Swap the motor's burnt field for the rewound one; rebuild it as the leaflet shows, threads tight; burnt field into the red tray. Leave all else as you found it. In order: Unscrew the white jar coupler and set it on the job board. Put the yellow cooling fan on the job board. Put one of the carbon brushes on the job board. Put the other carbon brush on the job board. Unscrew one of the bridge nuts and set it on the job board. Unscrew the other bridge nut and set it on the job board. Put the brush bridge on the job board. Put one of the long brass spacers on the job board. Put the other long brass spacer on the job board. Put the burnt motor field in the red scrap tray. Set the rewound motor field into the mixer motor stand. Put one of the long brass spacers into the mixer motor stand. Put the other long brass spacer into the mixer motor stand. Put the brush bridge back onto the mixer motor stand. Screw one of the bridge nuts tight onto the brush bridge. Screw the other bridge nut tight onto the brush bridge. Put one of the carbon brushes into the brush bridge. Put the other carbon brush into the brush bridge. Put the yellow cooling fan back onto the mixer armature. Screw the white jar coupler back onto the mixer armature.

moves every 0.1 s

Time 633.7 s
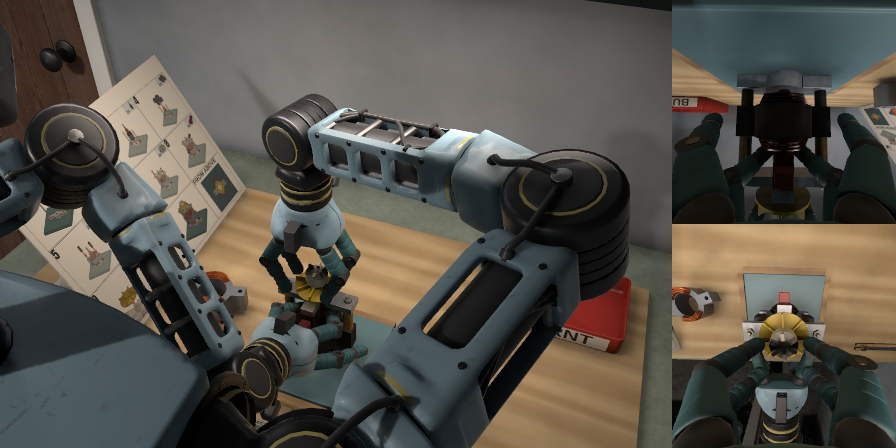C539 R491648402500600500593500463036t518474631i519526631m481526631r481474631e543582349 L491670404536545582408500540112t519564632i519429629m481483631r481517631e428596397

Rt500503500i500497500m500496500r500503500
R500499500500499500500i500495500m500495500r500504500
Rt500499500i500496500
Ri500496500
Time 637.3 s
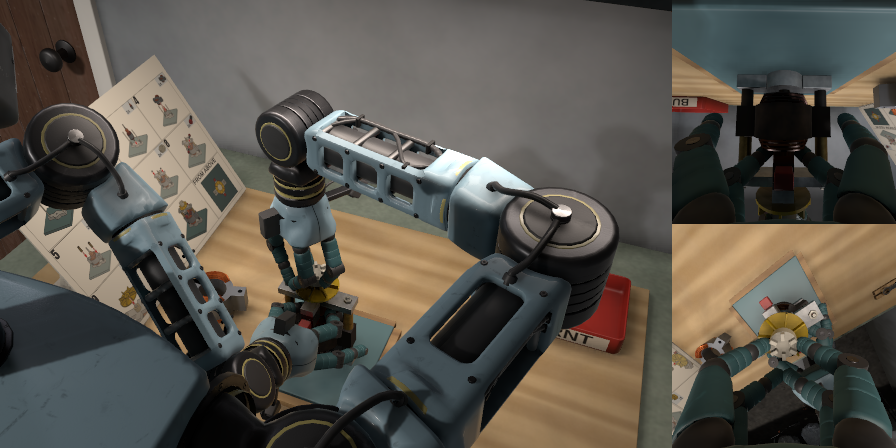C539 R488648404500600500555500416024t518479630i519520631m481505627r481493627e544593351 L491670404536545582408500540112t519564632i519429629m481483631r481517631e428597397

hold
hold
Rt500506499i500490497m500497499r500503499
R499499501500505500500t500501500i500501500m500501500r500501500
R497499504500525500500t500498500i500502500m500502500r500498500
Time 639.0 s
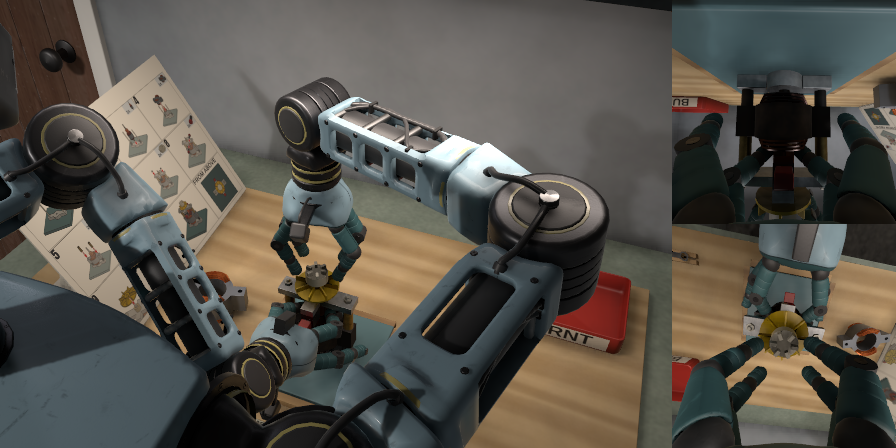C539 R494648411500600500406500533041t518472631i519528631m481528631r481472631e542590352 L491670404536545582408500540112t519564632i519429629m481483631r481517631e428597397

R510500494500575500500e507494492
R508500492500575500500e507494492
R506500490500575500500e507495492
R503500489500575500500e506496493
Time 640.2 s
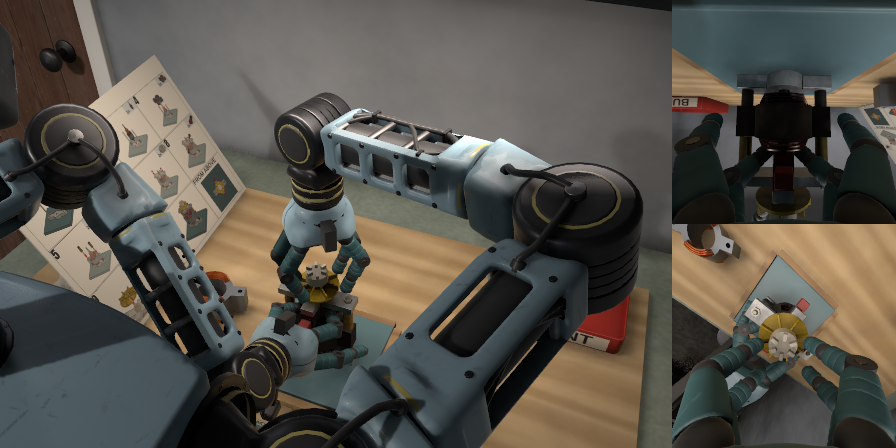C539 R493648402500600500598500518041t518472631i519528631m481528631r481472631e545584347 L491670404536545582408500540112t519564632i519429629m481483631r481517631e428597397

R488500499500571500500e493493505
R491499500500551500500
R495499501500528500500
hold
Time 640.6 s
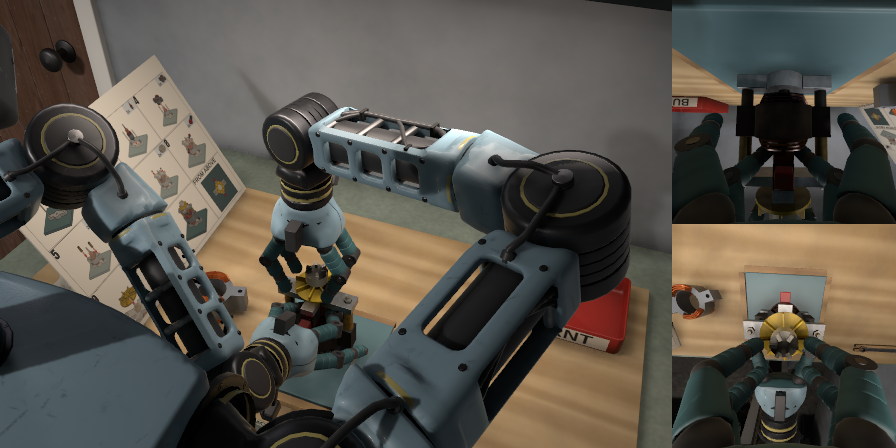C539 R491648402500600500594500465041t518472631i519528631m481528631r481472631e544582348 L491670404536545582408500540112t519564632i519429629m481483631r481517631e428597397

R499500500
hold
hold
R500500500500499500500t500511501i500489500m500489500r500511500
Rt500502500i500495499m500495499r500504499
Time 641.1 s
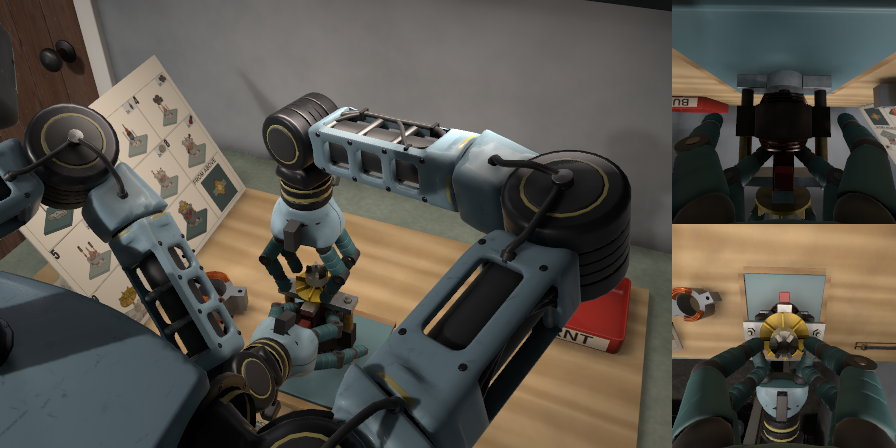C539 R491648402500600500593500463040t518472631i519528631m481528631r481472631e544582348 L491670404536545582408500540112t519564632i519429629m481483631r481517631e428597397

Rt500506498i500488497m500488497r500511497
R499500499500499500500t500506500i500495500m500495500r500505500
R499500499t500504501i500501501r500503501
Rt500497501r500502502
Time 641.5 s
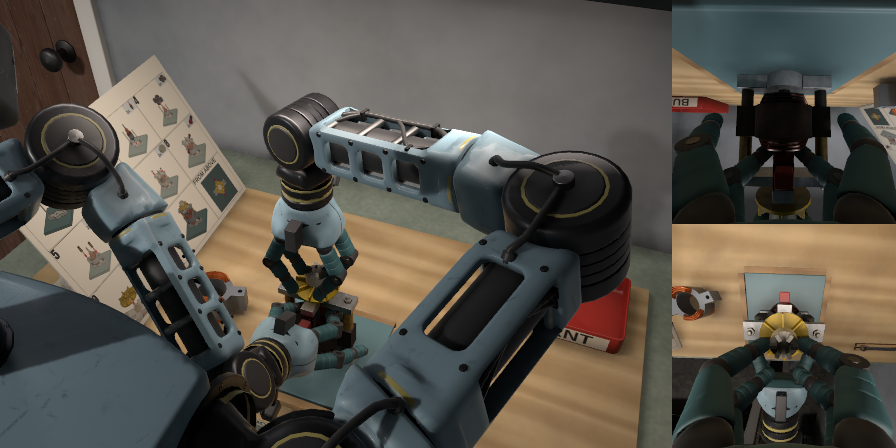C539 R491648402499600500593500464027t518479631i519522631m481518631r481482630e544582348 L491670404536545582408500540112t519564632i519429629m481483631r481517631e428597397

R500500500500499500500t500502498i500491497m500495498r500504498
R500500500500495500500t500508496i500483494m500488495r500511495
R503500499500476500500t500515495i500477492m500481492r500518492
R507500499500454500500m500485494r500515494
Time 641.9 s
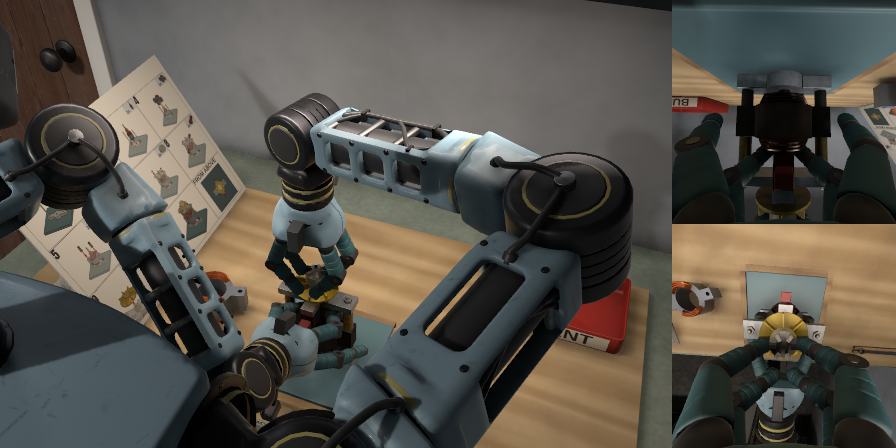C539 R491648402499600500596500472025t518479630i519520631m481508627r481491627e544583348 L491670404536545582408500540112t519564632i519429629m481483631r481517631e428597397

R509500500500437500500e506506496
R510499502500429500500m500494497r500506497e505504496
R510500504500427500500i500479492
R509500506500426500500
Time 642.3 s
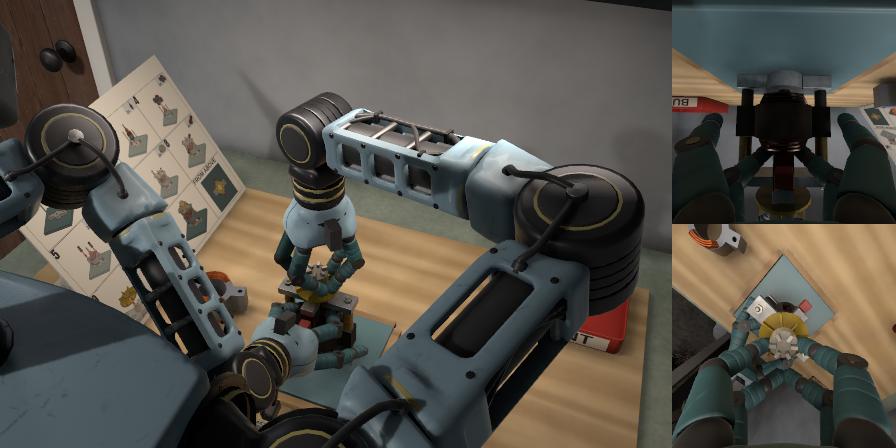C539 R494648402500600500593501537024t518480630i519520631m481505627r481493626e546585347 L491670404536545582408500540112t519564632i519429629m481483631r481517631e428597397

R507500509500425500500
R506499510501425500500e499506503
R503500511500425500500e497505505
R501500512500425500500e495505507
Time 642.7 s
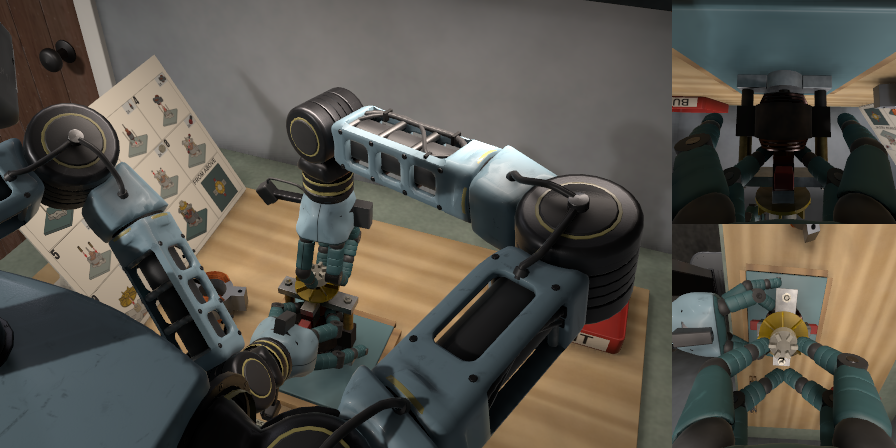C539 R497648406500600500522500598024t518480630i519520631m481505626r481493626e546587348 L491670404536545582408500540112t519564632i519429629m481483631r481517631e428596397

R498500512500425500500e494506508
R496499511500425500500e493504508
R493499510501425500500e492504509
R491500508501425500500e492504509
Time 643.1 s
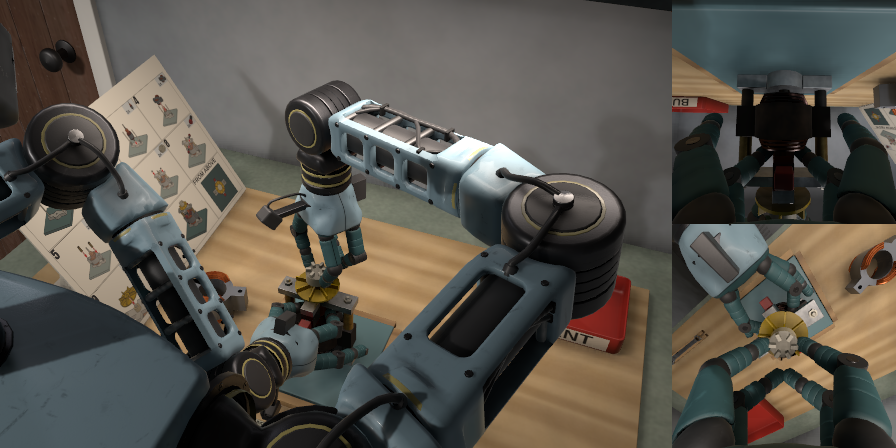C539 R496648410500600500439500579024t518480630i519520631m481505626r481493626e544589350 L491670404536545582408500540112t519564632i519429629m481483631r481517631e428597397

R489500506500425500500e492506509
R488500504500425500500e492503508
R488499502500425500500
R488499499500425500500
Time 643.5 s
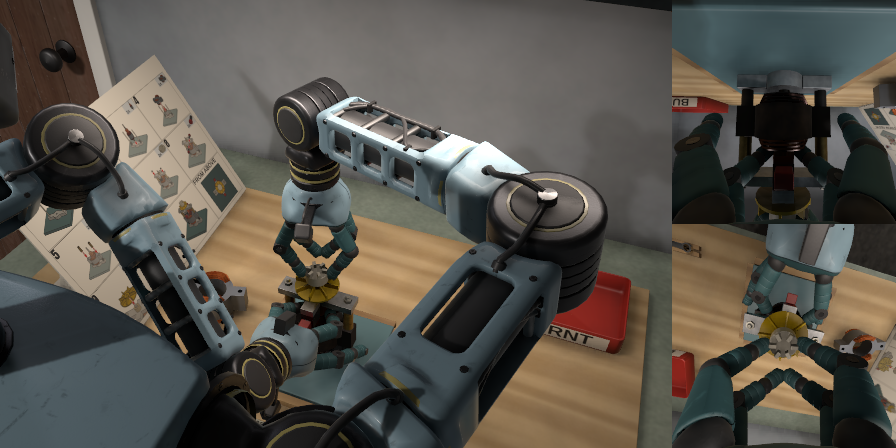C539 R492648411500600500400500504024t518480630i519520631m481505626r481493626e541590353 L491670404536545582408500540112t519564632i519429629m481483631r481517631e428597397

R488499496500425500500
R489500494501425500500e498502502
R491500492501425500500
R493500491500425500500
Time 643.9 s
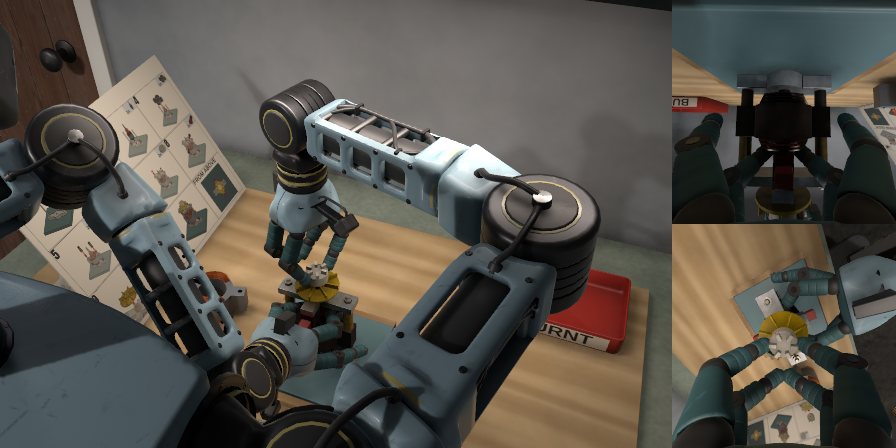C539 R489648410500600500425500434024t518480630i519520631m481505626r481493626e541591354 L491670404536545582408500540112t519564632i519429629m481483631r481517631e428597397

R495499489500425500500
R497499489500425500500e504503497
R500499488500425500500e506502495
R502500489500429500500e507502494
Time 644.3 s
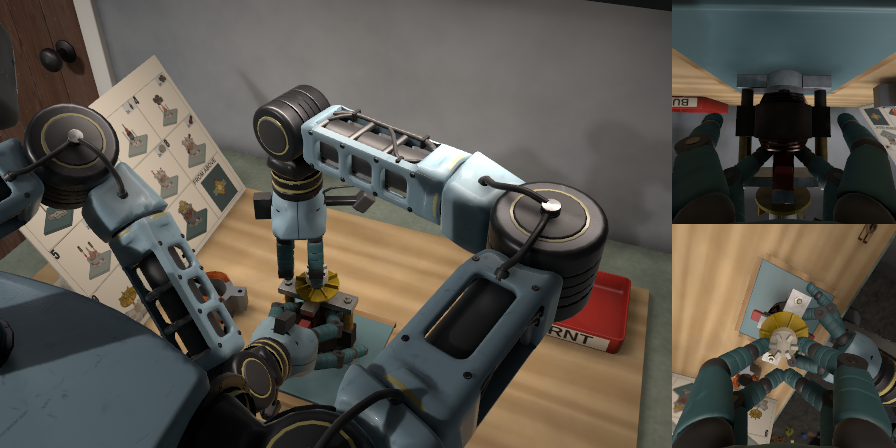C539 R488647406500600500513500401024t518480630i519520631m481505626r481493626e542593353 L491670404536545582408500540112t519564632i519429629m481483631r481517631e428597397

R502500492500449500500e504500496
Re502500498
hold
R499499500500497500500
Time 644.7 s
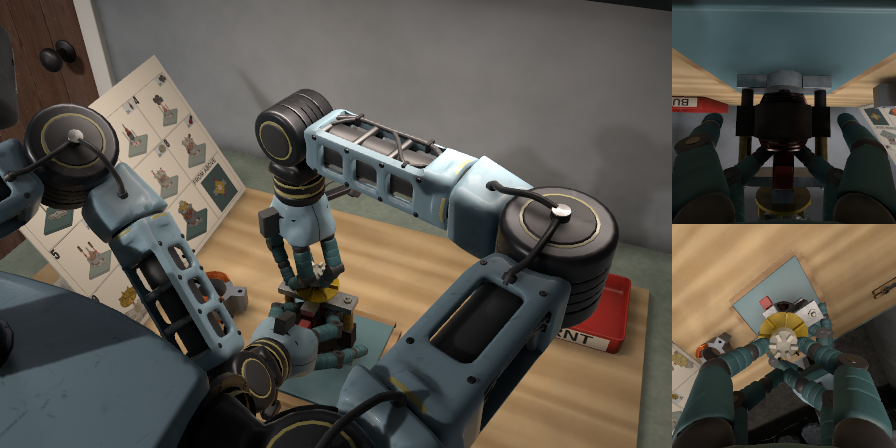C539 R488647404500600500554500416024t518480630i519520631m481505626r481493626e544593351 L491670404536545582408500540112t519564632i519429629m481483631r481517631e428597397

hold
hold
R499500500
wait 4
Rt500506499i500489497m500497499r500503499
R499500501500504500500t500500501i500501500m500499500r500499500
R498500504500524500500t500498500i500502500m500502500r500498500
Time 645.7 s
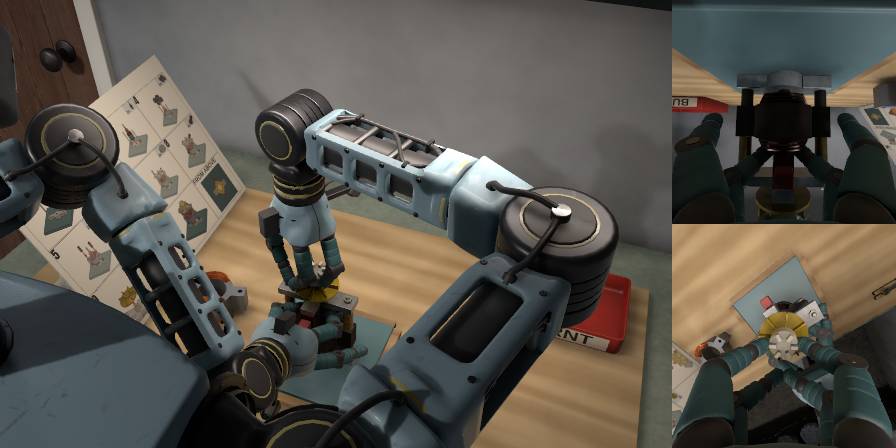C539 R488647404500600500555500416025t518479631i519520631m481506627r481493627e543593351 L491670404536545582408500540112t519564632i519429629m481483631r481517631e428596397

R497500508500547500500t500496500i500504500m500504500r500496500
R497500510500564500500t500492500i500507500m500515502r500488502e493496506
R499500511500572500500i500507499m500517503r500485503
R501500511500574499500t500497500i500504499m500515503r500486503
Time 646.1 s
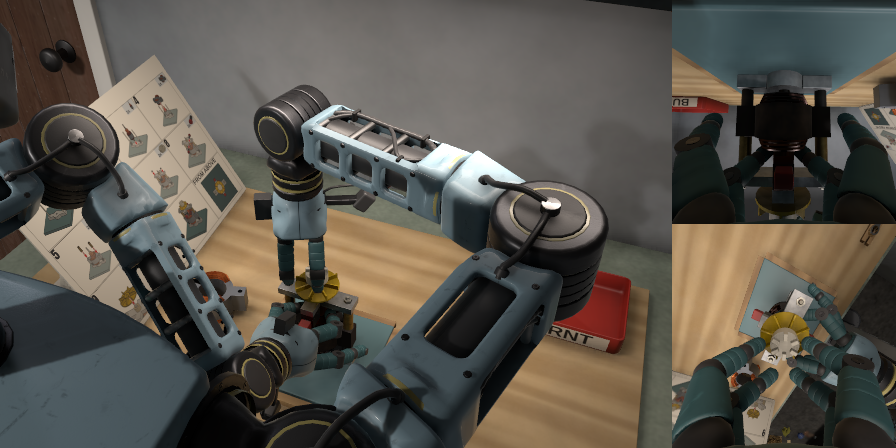C539 R488648407500600500494500400039t518472631i519527631m481517629r481483628e542592353 L491670404536545582408500540112t519564632i519429629m481483631r481517631e428596397

R503500511500575499500m500510502r500490502
R506500510500575500500m500506501e497496502
R508500508500575500500i500499500m500504501r500496501
R510500506500575500500
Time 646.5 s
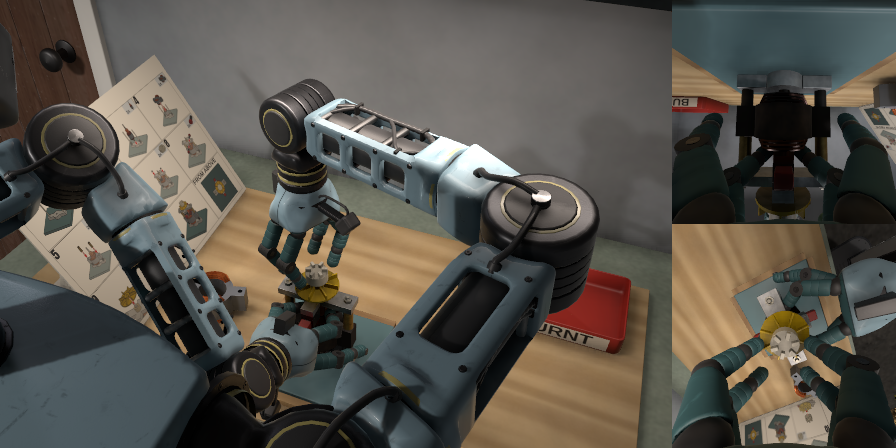C539 R490648411500600500420500440041t518472631i519529631m481526630r481474630e541591354 L491670404536545582408500540112t519564632i519429629m481483631r481517631e428597397

R510500504500575500500
R511500501500575500500e504497496
R511500499500574500500e505493494
R511499496500574500500
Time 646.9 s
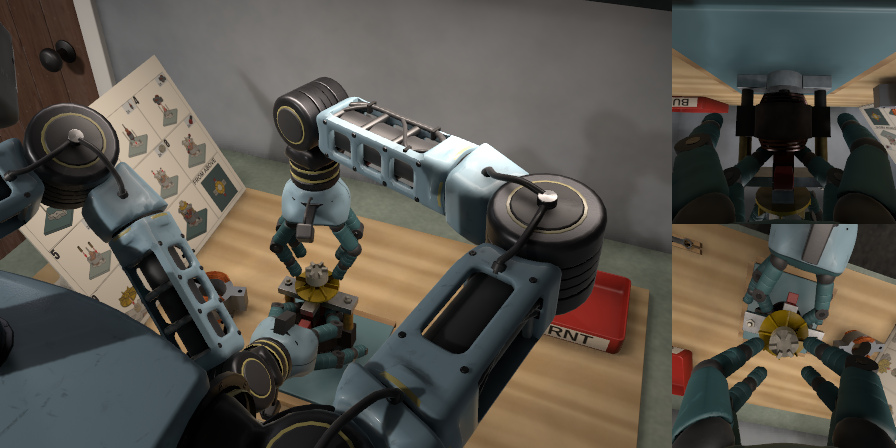C539 R493648411500600500401500513040t518472631i519528631m481527631r481473631e542590353 L491670404536545582408500540112t519564632i519429629m481483631r481517631e428596397

R510499493500575500500
R508499491500575500500
R506500490500575500500e507495492
R503500489500575500500e506493492
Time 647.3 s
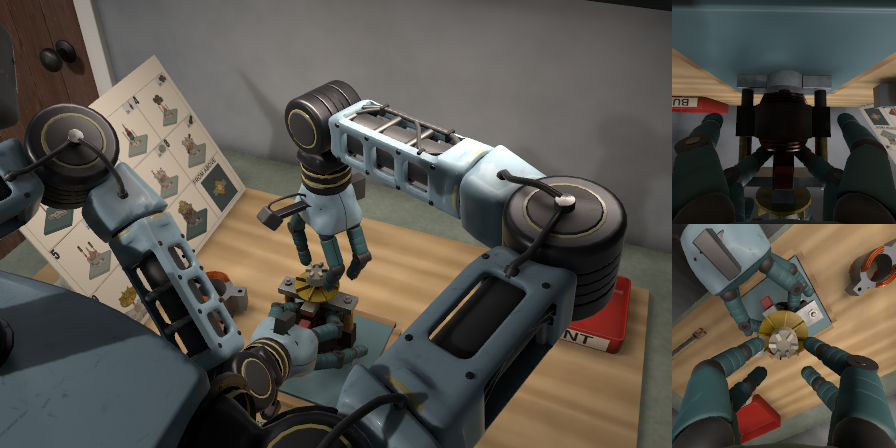C539 R497647409500600500455500589040t518472631i519528631m481527631r481473631e545589350 L491670404536545582408500540112t519564632i519429629m481483631r481517631e428596397

R501500488500575500500e505493493
R498500488499575500500e504494494
R496500489499575500500e502494496
R494500490500575500500e501494497
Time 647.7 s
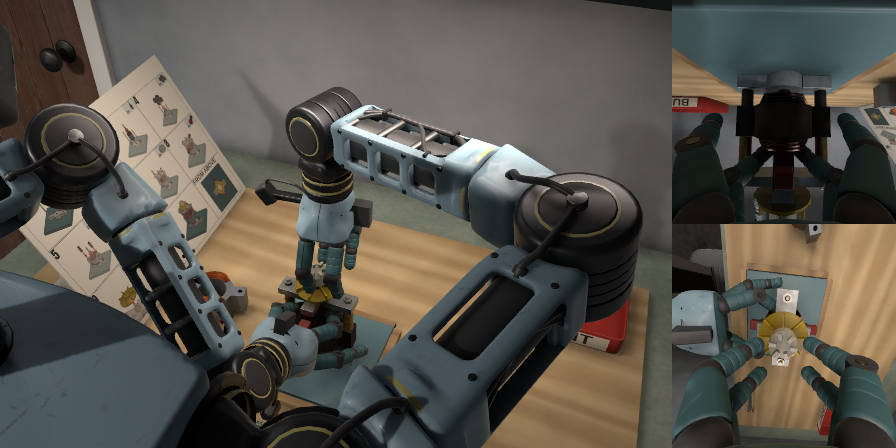C539 R497648405500600500530500596040t518472631i519528631m481527631r481473631e546586347 L491670404536545582408500540112t519564632i519429629m481483631r481517631e428596397

R492500491500575500500e500494498
R490500493500574500500e498494500
R489499495500575500500e496493502
R488499498500575500500e494493504
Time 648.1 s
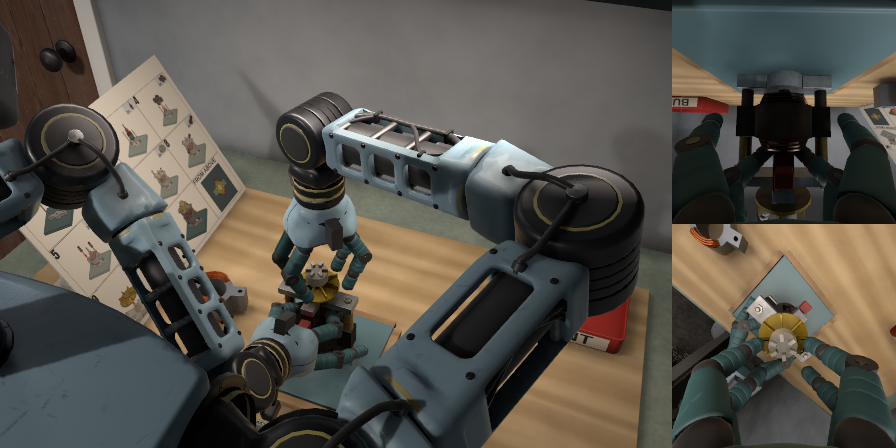C539 R494648402500600500596500529040t518472631i519528631m481527631r481472631e545584347 L491670404536545582408500540112t519564632i519429629m481483631r481517631e428597397

R488500499500571500500e493493505
R491500500500550500500
R495500500500527500500
hold
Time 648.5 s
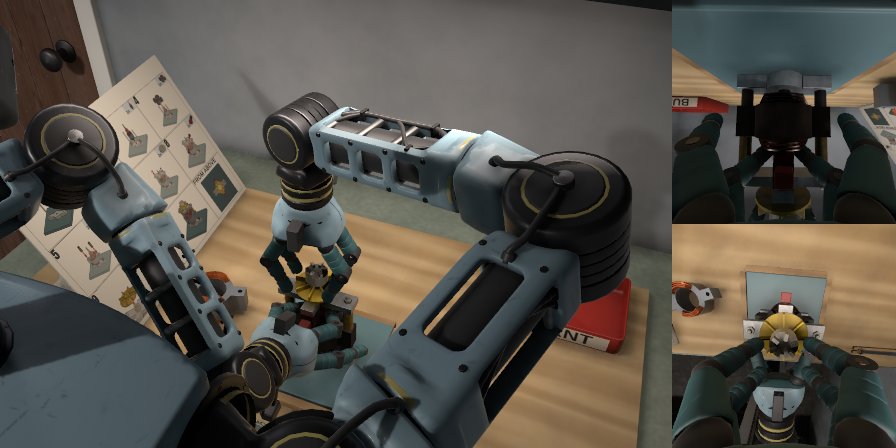C539 R491648402500600500594500466040t518472631i519528631m481527631r481472631e544582348 L491670404536545582408500540112t519564632i519429629m481483631r481517631e428597397

R499500500
hold
hold
Rt500511500i500489500m500490500r500510500
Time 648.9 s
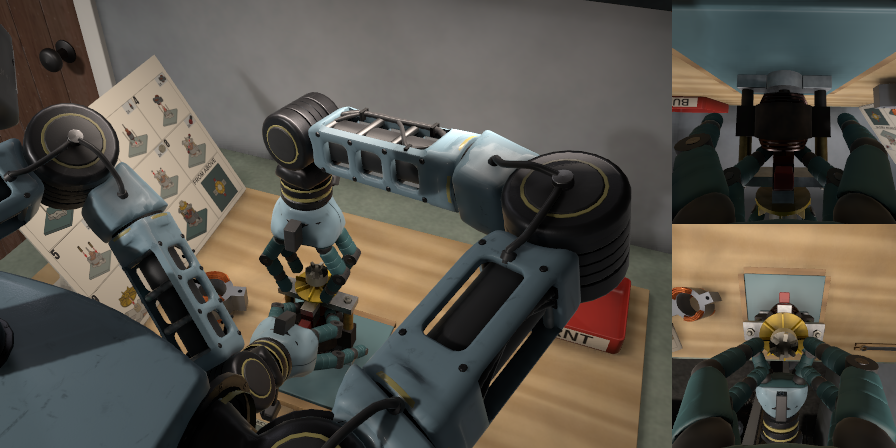C539 R491648402500600500593500463039t518472631i519528631m481527631r481473631e544582348 L491670404536545582408500540112t519564632i519429629m481483631r481517631e428597397

Rt500503499i500495499m500495499r500505499
Rt500503500i500497500m500496500r500503500
R499500500500499500500m500495500r500504500
Rt500499501i500501501m500496501
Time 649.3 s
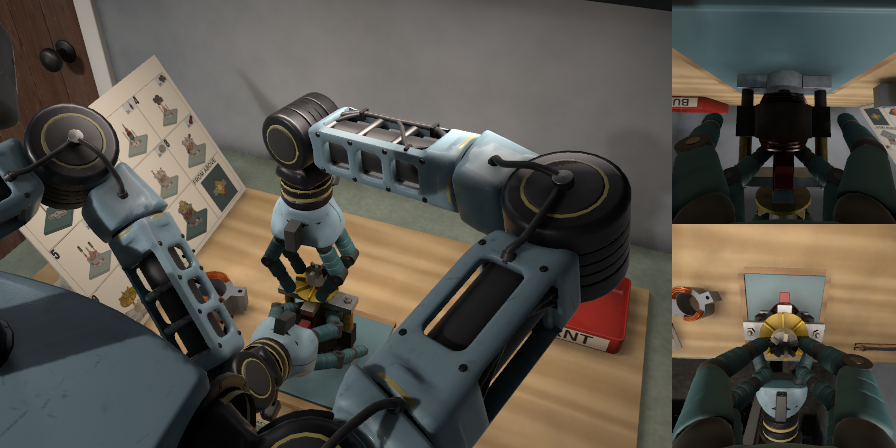C539 R491648402500600500593500464030t518477631i519523631m481520631r481479631e544582348 L491670404536545582408500540112t519564632i519429629m481483631r481517631e428597397

R499500500500499500500m500496500
R500500500500499500500t500503499i500496499m500496499r500503499
R500500499500495500500t500509497i500487496m500489496r500510496
R503499499500476500500t500505500i500495500m500499500r500502500
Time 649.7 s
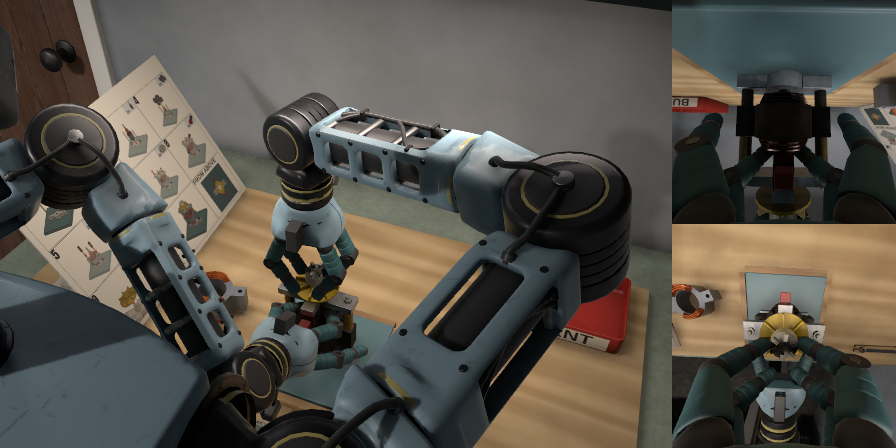C539 R491648402500600500594500466027t518479630i519521631m481515630r481483630e544582348 L491670404536545582408500540112t519564632i519429629m481483631r481517631e428597397

R507499499500454500500t500500501i500498500m500499500
R510499500500438500500t500505499i500491498m500495499r500504499e506506496
R510500502500430500500t500510496i500483494m500487495r500513495e505506497
R510500504500427500500t500512495i500481492m500485493r500515493e504507498
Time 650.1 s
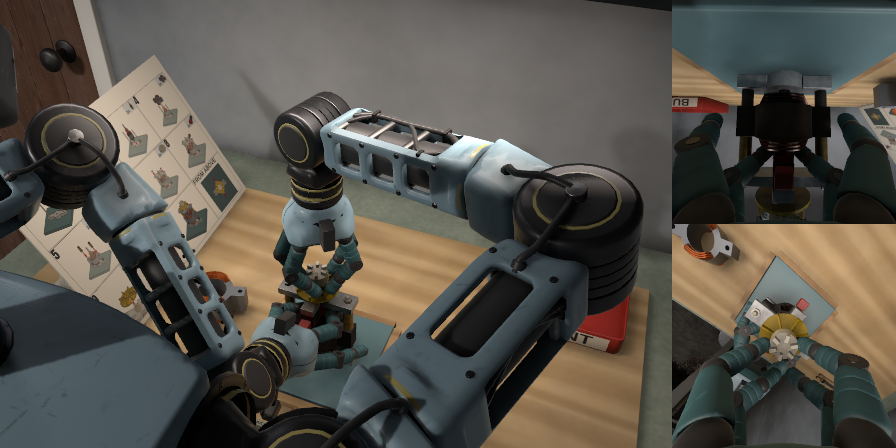C539 R494648403500600500593500536025t518479631i519520631m481507628r481492627e546584347 L491670404536545582408500540112t519564632i519429629m481483631r481517631e428596397

R509500506500425500500t500514495i500480492m500487494r500513494e502507500
R508499508500425500500m500491496r500509497e500507502
R506499510500425500500e499506503
R503499511500425500500t500513496e497506505
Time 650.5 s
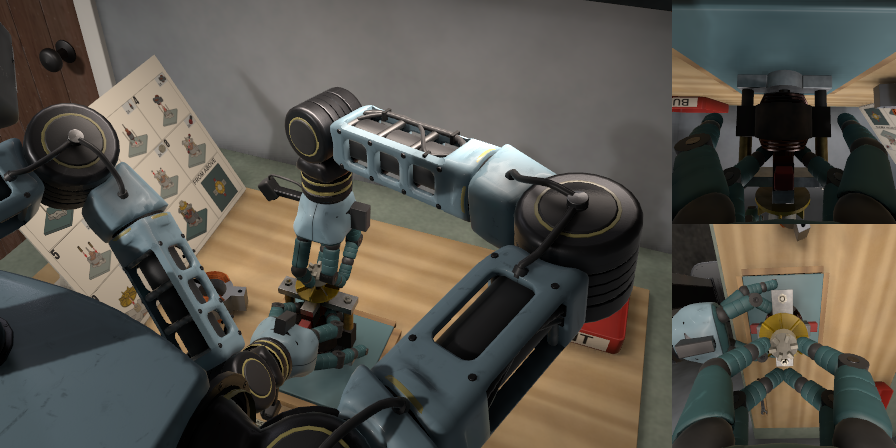C539 R496648405500600499542501591024t519480630i519520630m481505627r481493627e546587347 L491670404536545582408500540112t519564632i519429629m481483631r481517631e428596397

R501499512501425500500e495506507
R499500511501425500500e494506508
R496500511501425500500e493506509
R494499510500425500500e492504509
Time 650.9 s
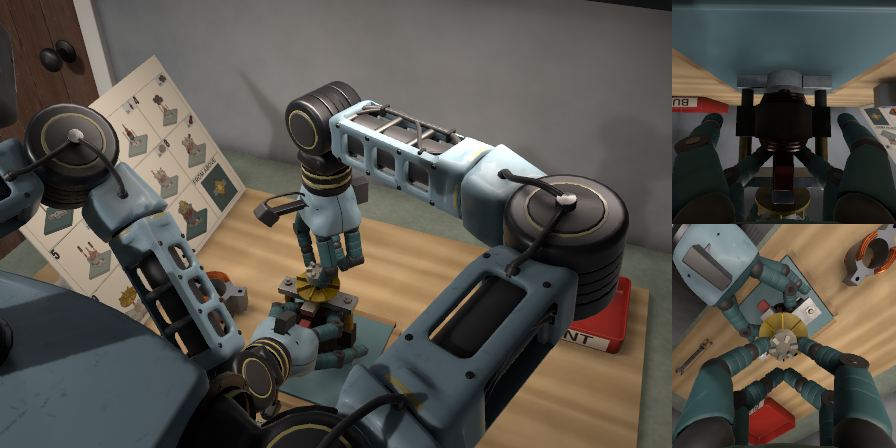C539 R496648409500600500448500585024t519479630i519520630m481505627r481494628e544589350 L491670404536545582408500540112t519564632i519429629m481483631r481517631e428596397

R492499509500425500500e492505509
R490499507500425500500e492503508
R489499505501425500500e492503508
R488499503501425500500e494503506
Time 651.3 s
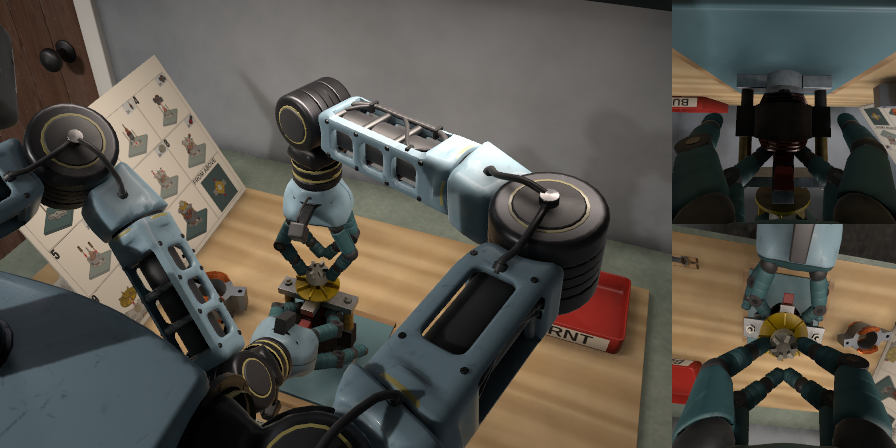C539 R493647411500600500401500515024t519480630i519520631m481505627r481494628e542590352 L491670404536545582408500540112t519564632i519429629m481483631r481517631e428597397

R487499500501425500500e495503505
R488499497500425500500e496503504
R489500495500425500500e497505504
R490499493500425500500e499505502
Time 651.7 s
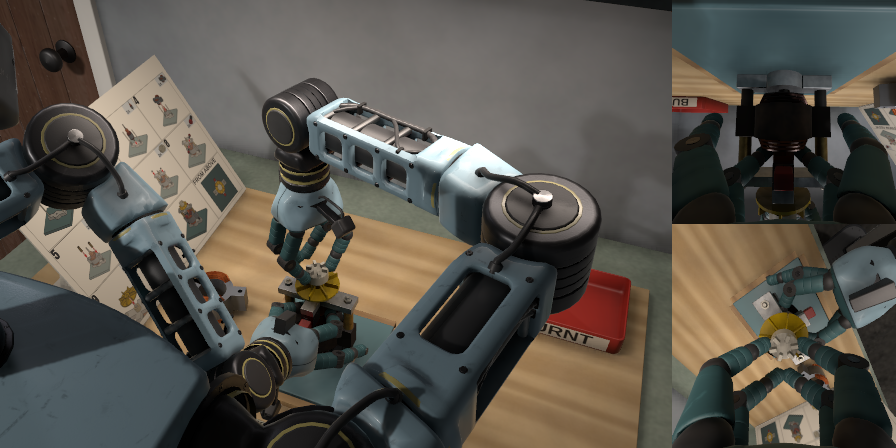C539 R490647410500600500425500434024t519480630i519520631m481505627r481494628e541591354 L491670404536545582408500540112t519564632i519429629m481483631r481517631e428597397

R491499491500425500500e501504500
R494500489501425500500e503504498
R496499489500425500500e505503496
R499499488500425500500e506503495
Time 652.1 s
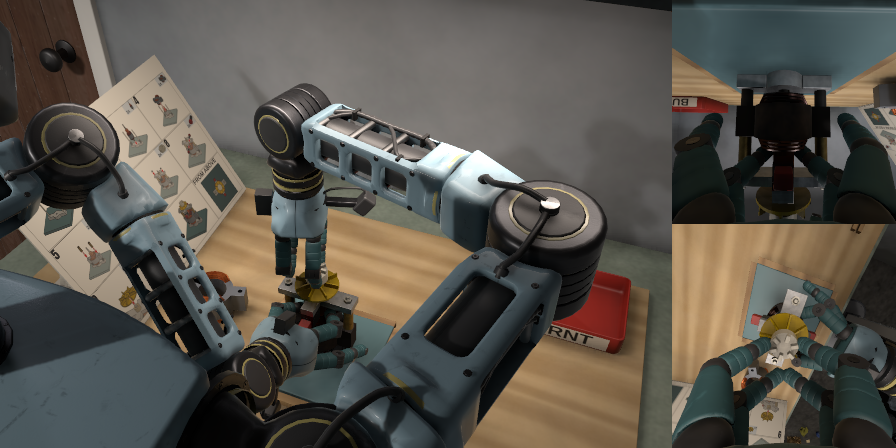C539 R488647407500600500502500400024t519480630i519520631m481505627r481494628e542592353 L491670404536545582408500540112t519564632i519429629m481483631r481517631e428596397

R500499489500429500500e505501495
R501499492500449500500
R500499495500472500500
hold
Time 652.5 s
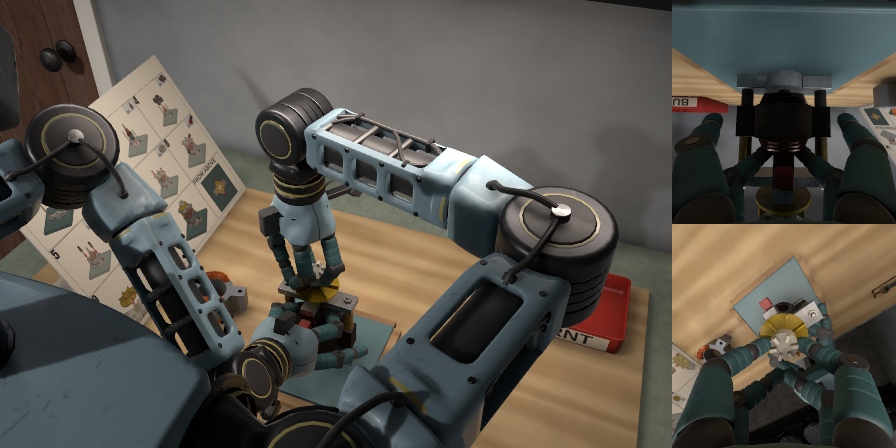C539 R489647404500600500554500416024t519480630i519520631m481505627r481494628e543593351 L491670404536545582408500540112t519564632i519429629m481483631r481517631e427597397

hold
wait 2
Rt500506498i501490497m500496498r500504498
R498500501500505500500t500501500i500501500m500501500r500501500
R497500504500525500500t500498500i500502500m500502500r500498500
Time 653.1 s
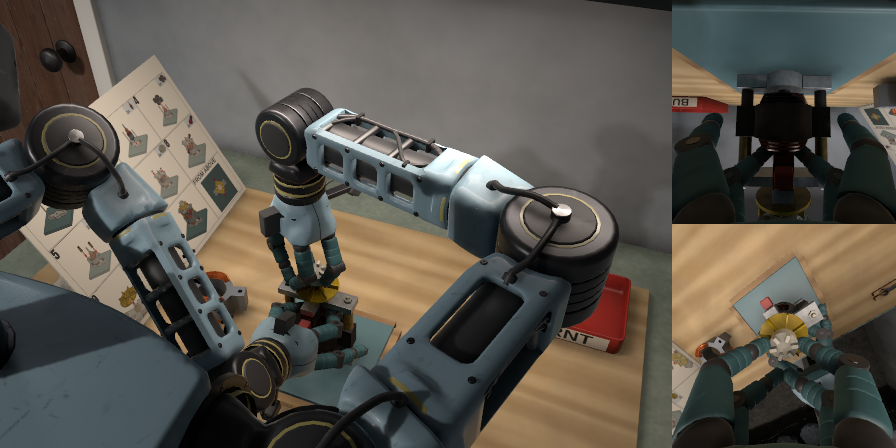C539 R489647404500600500554500416026t519479630i519521631m481506628r481493628e543593351 L491670404536545582408500540112t519564632i519429629m481483631r481517631e428597397

R496500507500547500500t500496500i500504500m500504500r500496500
R497500510500564500500t500491500i500508500m500515502r500485502
R499500511500571500500i500508500m500517503r500483503e493495506
R501500511500574500500t500497500i500504500m500515502r500485502
